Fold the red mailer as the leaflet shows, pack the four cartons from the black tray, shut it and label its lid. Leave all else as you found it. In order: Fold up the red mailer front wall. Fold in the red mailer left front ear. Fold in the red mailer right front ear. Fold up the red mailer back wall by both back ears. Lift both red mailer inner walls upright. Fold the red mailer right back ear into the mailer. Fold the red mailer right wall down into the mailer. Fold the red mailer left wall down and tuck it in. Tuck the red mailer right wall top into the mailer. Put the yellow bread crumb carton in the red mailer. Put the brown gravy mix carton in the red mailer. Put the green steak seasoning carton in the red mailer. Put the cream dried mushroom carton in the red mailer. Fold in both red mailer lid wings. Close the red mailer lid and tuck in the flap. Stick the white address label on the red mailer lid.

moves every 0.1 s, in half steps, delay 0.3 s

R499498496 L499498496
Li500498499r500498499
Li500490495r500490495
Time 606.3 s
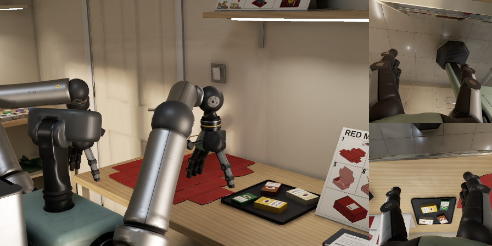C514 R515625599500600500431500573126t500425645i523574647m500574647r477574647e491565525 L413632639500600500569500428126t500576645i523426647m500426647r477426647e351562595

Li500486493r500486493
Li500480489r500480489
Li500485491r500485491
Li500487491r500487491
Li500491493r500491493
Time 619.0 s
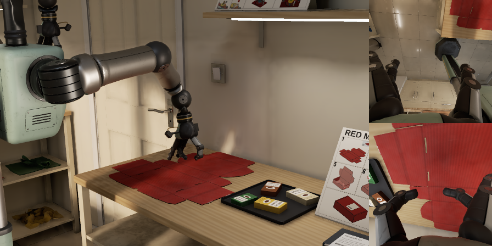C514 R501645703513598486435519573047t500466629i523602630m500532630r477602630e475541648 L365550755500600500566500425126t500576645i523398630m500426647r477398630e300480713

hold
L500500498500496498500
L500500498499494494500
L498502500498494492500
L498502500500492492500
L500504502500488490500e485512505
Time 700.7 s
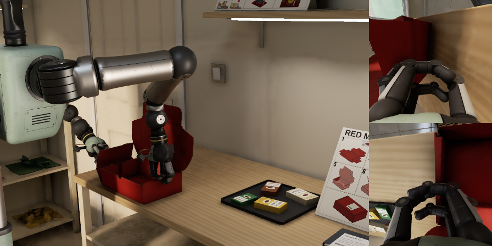C514 R478654666510599489433514573011t500502631i523480600m500531645r477479600e495543618 L419658731559547434469589534032t500499635i523520592m500449647r477524593e321569758

L520494476520500517500m500503499
L511496484527500523500m500504499
L506500489529500525500m500504500e525460512
L504502491532500526500m500504501
L504500491530500527500m500505502
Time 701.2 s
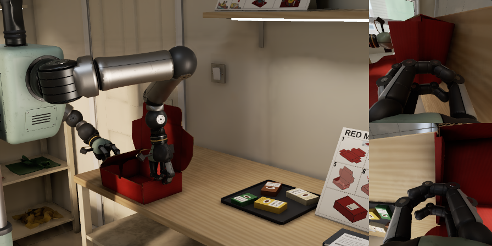C514 R478654666510599490433514573011t500502631i523480600m500531645r477479600e495543618 L427655722559548435468588536033t500499635i523520592m500448646r477524593e325568759

L503500493530500527500m500505503
L501502496530500527500m500506503
L501502494530502527500m500506503
L503502493530502527500m500506501
L503502495530500527500m500506500
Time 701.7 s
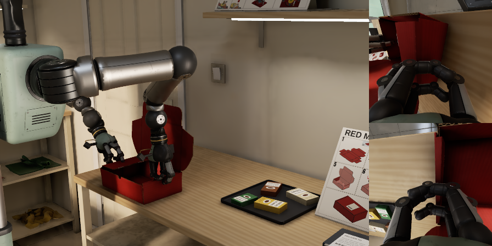C514 R478654666510599490433514573011t500502631i523480600m500531645r477479600e495543618 L428656721544576452449565556032t500499635i523520592m500449647r477524593e334559761

L502500498530500527500m500503498
Re498508509 L500500500532500526500m500498497e586468490
L500500500529500523500t500499498m500496496
L500500500517500515500t500499499m500496497
Lm500499499
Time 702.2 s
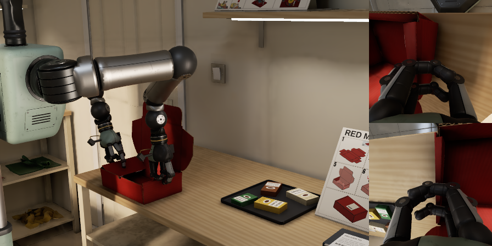C514 R478654666510599490433514573011t500502631i523480600m500531645r477479600e495543618 L428656721521595477436531570031t500499635i523520592m500450646r477524593e352552761

Lm500502502
L500500498m500507504
Lm500508504
Lt500500501m500515502
hold
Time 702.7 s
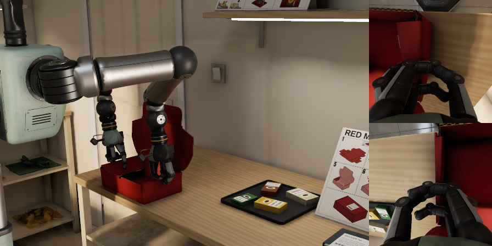C514 R478654666510599490433514573011t500502631i523480600m500531645r477479600e495542618 L428656721515598484435522572035t500498634i523520592m500445645r477524593e358550759

hold
hold
Lt500499496
Lt500502498
Lt500505498
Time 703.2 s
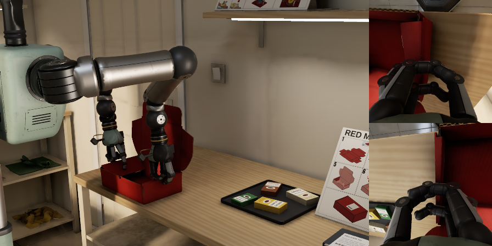C514 R478654666510599490433514573011t500502631i523480600m500531645r477479600e495542618 L428656721515598484435522572031t500499635i523520592m500450647r477524593e358549759

Lt500503498
Lt500499499
Lt500497501
Lt500497502
Lt500499503
L498502500503500504500
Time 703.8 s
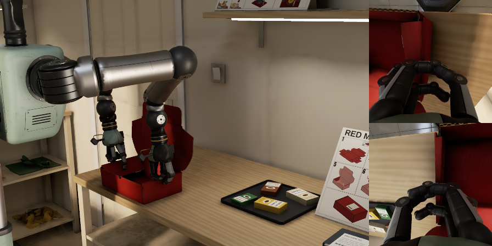C514 R478654666510599490433514573011t500502631i523480600m500531645r477479600e495542618 L428656721515598484435522572033t500501632i523520592m500450647r477524593e358549759

L500504498512500510500
L502506498520500519500
L501508496525500522500
L501508496525500522500
L502510498525500522500m500505500
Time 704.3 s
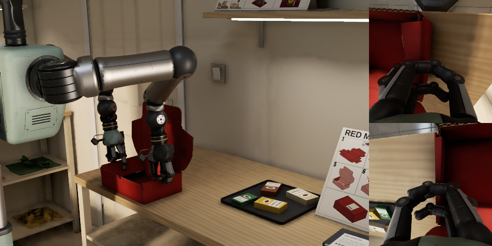C514 R478654666510599490433514573011t500502631i523480600m500531645r477479600e495542618 L428656721510599489434515573030t500499635i523520592m500451647r477524593e366548757

L502512498525500524500m500504500
L502512498527500523500m500506500e594498437
L502514498525498522500m500506500e587496434
L502514498517498515500e560502452
L500512498e528508476
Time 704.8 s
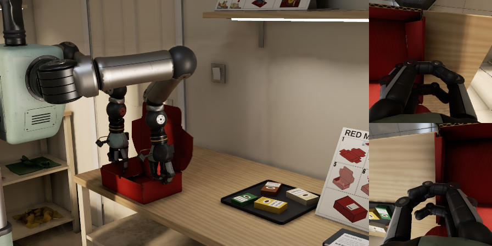C514 R478654666510599490433514573011t500502631i523480600m500531645r477479601e495543618 L429656720489599513434483573026t500499636i523521588m500455646r477525590e387545746

L496504501503500504500e512496489
L494494501500500502500e507484493
L496492501495500497500t500499499
L496496501490500492500
L496498501490500492500t500498497
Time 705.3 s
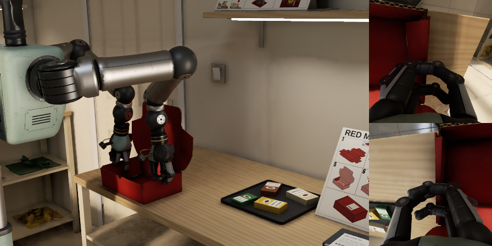C514 R478654666510599490433514573011t500502631i523480600m500531645r477479600e495543618 L429655720483597519435475572026t500499636i523521589m500455646r477525591e394542741

Lt500498496
Lt500499498m500509500
Lt500499496
Lt500500496
Lm500515500
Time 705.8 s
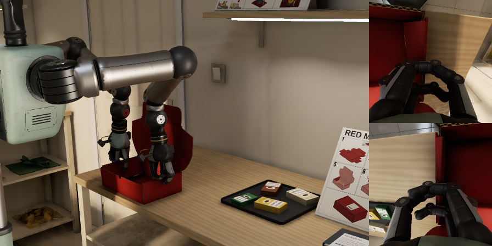C514 R478654666510599490433514573011t500502631i523480601m500532645r477480601e495542618 L429655720488598514434482573025t500498633i523520591m500455647r477524593e389541744

Lt500499496
Lt500497495
Lt500495496
Lt500493496
Lt500491493
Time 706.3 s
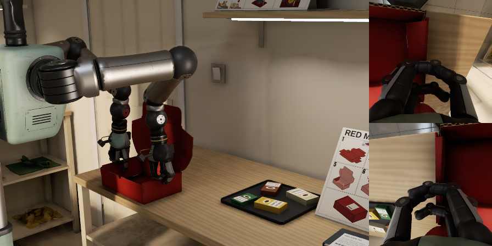C514 R478654666510599490433514573011t500502631i523480601m500532645r477479601e495542618 L429655720488598513434482573022t500499629i523520591m500459647r477524593e389541744

hold
hold
L500500498t500500502
Lt500501503
hold
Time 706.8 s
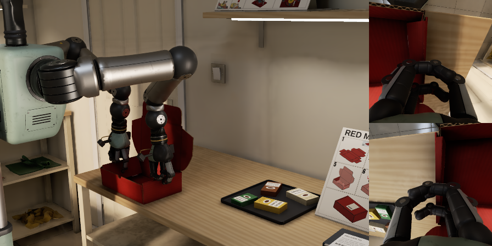C514 R478654666510599490433514573011t500502631i523480601m500532645r477479601e495542618 L429655720488598513434482573020t500496628i523520591m500458648r477524593e388541745

hold
L498504500t500498499
L498510500t500497498
L498512500
L498514500502500502500
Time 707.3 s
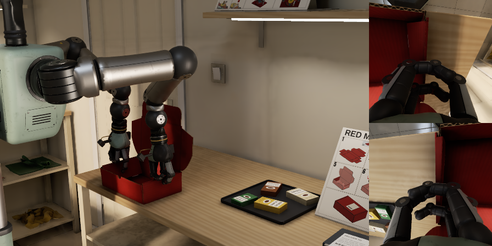C514 R478654666510599490433514573011t500502631i523480601m500532645r477480601e495542618 L429655720488598513434482573021t500498631i523520591m500460648r477524593e389542745

L498512500507500507500t500500504
L498514500515500513500t500498504
L498514500517500515500t500497503m500509500
L498514500517500515500t500495500m500509500e554504451
Lt500493495e539498462
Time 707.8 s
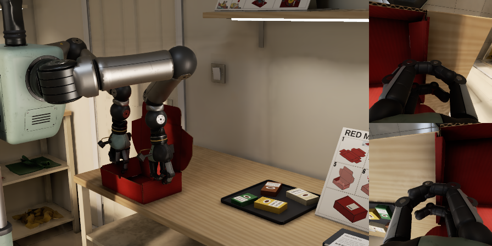C514 R478654666510599490433514573011t500502631i523480601m500532645r477480601e495543618 L429656720485597517435477572019t500499634i523520589m500462647r477524591e393543741

L496514501505500505500t500495495
hold
hold
L496506503t500499498
L496500503t500499496e505492493
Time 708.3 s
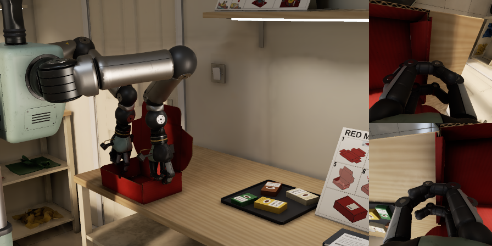C514 R478654666510599490433514573011t500503631i523480601m500532645r477480601e495542618 L429656720479595524437468570017t500499635i523521588m500463647r477525590e399541736

Re497506507 L496500503497500496500t500500497e493488505
L496500501490500492500t500500497
L494500501486498489500t500498496
L494500503486500489500t500496495
L496500503492500491500
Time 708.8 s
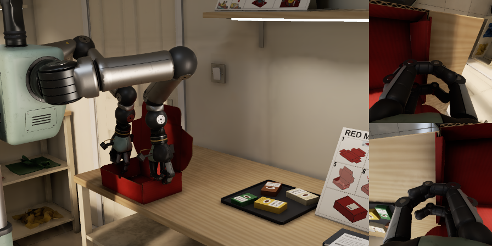C514 R478654666509599490433514573011t500503631i523480601m500532645r477480601e495542618 L429655720481596521436471571019t500500633i523520591m500463647r477524592e396539738

Lt500496502
R501512494 L498500498500500500500t500495503
Lt500494502
Lt500494500m500509499
Lt500494497m500514500
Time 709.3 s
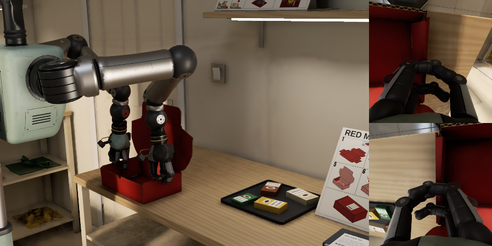C514 R478654666510599490433514573011t500503631i523480601m500532645r477480601e495542618 L429655720488598513434482573018t500498632i523520591m500463648r477524593e390539743

Lt500496495
Lt500502497
Lt500507499
L500500500t500508500
Lt500507499
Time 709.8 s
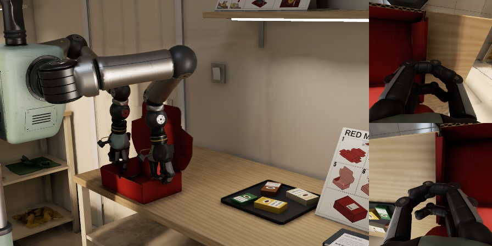C514 R478654666510599490433514573011t500503631i523480601m500532645r477480601e495542618 L429655720488598513434482573015t500497634i523520591m500464649r477524593e390539743

Lt500500497
Lt500496500
Lt500494501
Lt500496502
Lt500495501
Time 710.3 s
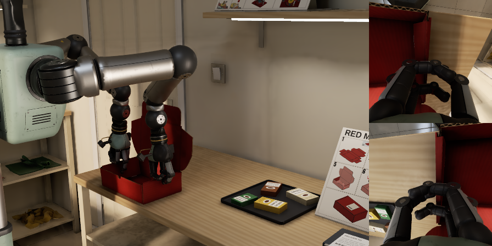C514 R478654667510599490433514573011t500503631i523480601m500532645r477480601e495542618 L429655720488598513434482573019t500504632i523520591m500467649r477524593e390539743

Lt500492498
Lt500490494
L498504500t500490492
L498510500t500494494
L500512498t500497495
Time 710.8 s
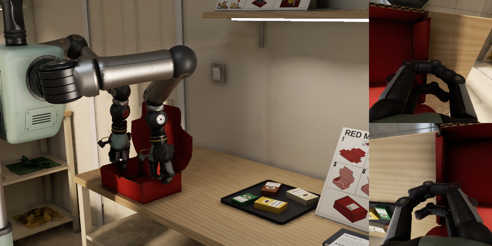C514 R478654667510599490433514573011t500503631i523480601m500532645r477480601e495542618 L429655720488598513434482573015t500498635i523520591m500466649r477524593e390539743

L500516498502500502500t500501501
L500516500507500507500t500500499m500510499
L498516500515500513500t500498497m500510499
L498518500518500517500t500497495
L498518500517500515500t500496495
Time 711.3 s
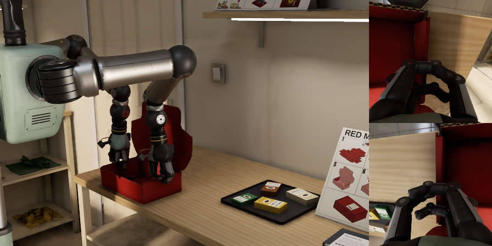C514 R478654667510599490433514573011t500503631i523480601m500532645r477480601e495542618 L429656720488598514434482573014t500499634i523520589m500467649r477525591e391540742

L498518500512500510500t500494494
Rt500499504i500497495r500498495
Rt500499505i500495492r500497491
Ri500495490r500496489 Lt500497503
Ri500495491r500497491 Lt500495502
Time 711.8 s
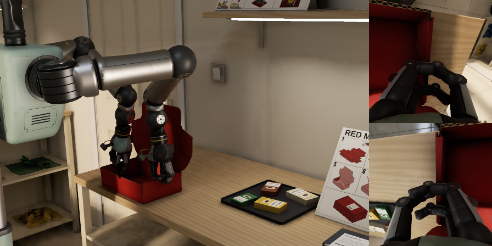C514 R478654667510599490433514573011t500503631i523480601m500532645r477480601e495542619 L429656720478595524436467570012t500500632i523521587m500471649r477525589e399541735

Ri500498496r500498497 Lt500492501
R501510494i500501503r500500505 L496522503t500489497m500507499
R501514494 L496526503t500488493m500509499
R501518494t500500499i500506510r500504510 L496530503t500490492
R501522496i500506511r500506511 L496534503
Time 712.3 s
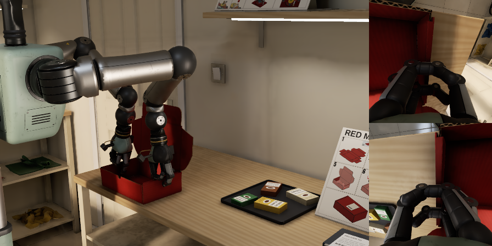C514 R478655666510599489433514573013t500502636i523474590m500532645r477475590e495543619 L429656720478595524436467570010t500499636i523521587m500471649r477525589e400541735

Ri500506512r500506512
R499524496i500506512r500506512 L496532503
Ri500507511r500507511
Rr500507509
hold
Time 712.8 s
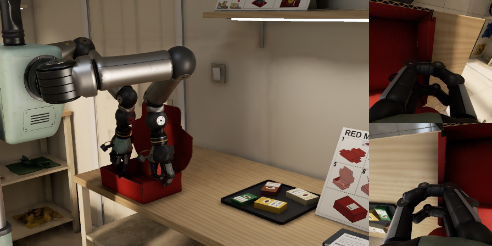C514 R478655666509599491433513573016t500502635i523477597m500535645r477477598e495543618 L429657720479595525436467570010t500500636i523521585m500472649r477526588e400542735

hold
hold
hold
hold
R496524501
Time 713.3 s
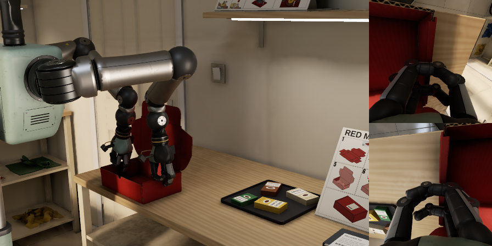C514 R478655666509599492433512573017t500502635i523478599m500537646r477478600e496543616 L429657720479594525436467570010t500500636i523521586m500472649r477526588e400542735

R496516501 L496518503
R496508501 L494506503t500496496
R494506501 L496506501t500496495
Ri500499494r500499495 L496506501t500497495
Ri500497490r500497491 Lm500509498
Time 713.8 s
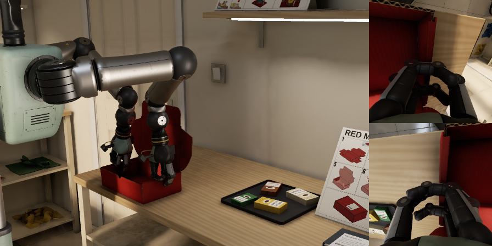C514 R478655666508599491433512573018t500502635i523479601m500538646r477479601e496543616 L429657720478595524436467570011t500500636i523521587m500471649r477525589e399542735

Ri500496487r500497489 Lt500496495
R499506496i500497490r500498492 Lt500494494m500504499
Ri500498496r500499498 Lt500492493m500482500
Ri500501505r500500506 Lt500491492m500480500
Ri500502508r500503511 Lt500489491m500480500
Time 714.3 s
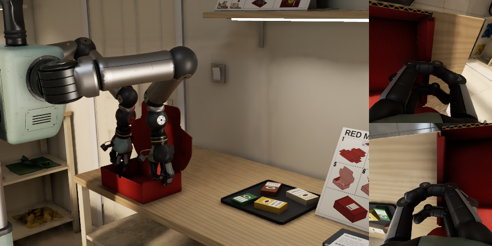C514 R478655666509599489433514573013t500502635i523477590m500533645r477477591e495543618 L429657720478594524436467570012t500500634i523521588m500470649r477525590e399541735

Ri500502507r500505513 Lt500488490m500491499
Ri500502506r500506513 Lt500487490m500501500
Ri500502505r500507512 Lt500486489m500505500
Ri500501502r500507509
Rr500507505
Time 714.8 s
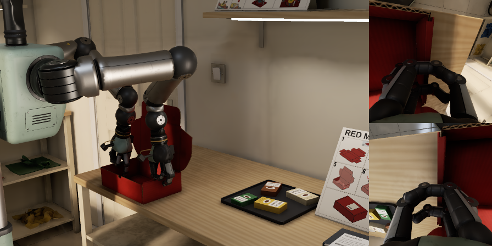C514 R478655666510599489433515573014t500502635i523478596m500534645r477477598e495542618 L429656721478594525437467570031t500499633i523520589m500450649r477524591e400541735

hold
hold
Ri500500499m500511500r500498496
Rm500518499r500496494
Rm500519500r500495493
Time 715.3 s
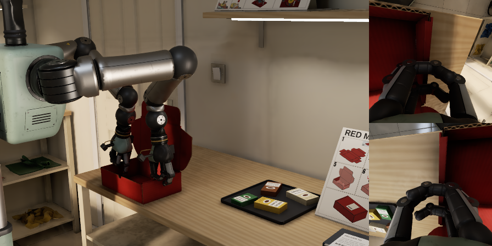C514 R478655666510599490434514573016t500502635i523479598m500535646r477480599e495542618 L429656721477594525437466570024t500497632i523520589m500455649r477524591e400541735

Rm500518498r500496495
Rm500510498r500498499
Ri500501504m500499500r500502503
Ri500502505m500489501r500503504
Ri500503507m500482501r500503504
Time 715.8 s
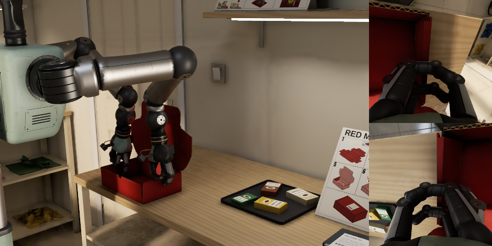C514 R478655666510599489433515573039t500502635i523478596m500559644r477475593e495542618 L429656721478594525437467570024t500497632i523520589m500455649r477524591e399541735

Ri500503507m500481500r500503504
Ri500503506m500481499r500504505
Ri500503504m500483499r500504505
Ri500502501m500488500
Ri500501497m500497502r500502503
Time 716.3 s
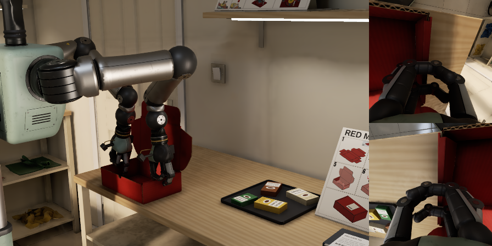C514 R478655666509599489433515573020t500502635i523479601m500540645r477479598e495542618 L429656721478594525436467570024t500497632i523520589m500455649r477524591e399541735

R499504496 L498506498
R503500493i500498497m500510500r500498498 L494500503e502494498
R504492491500500500500m500515498r500497497 L491492506495500497500
R504486489i500499499m500515498r500496495 L493482503490500490500
R502476491505500503500m500512497r500499499 L494476501485500485500t500513510m500501500
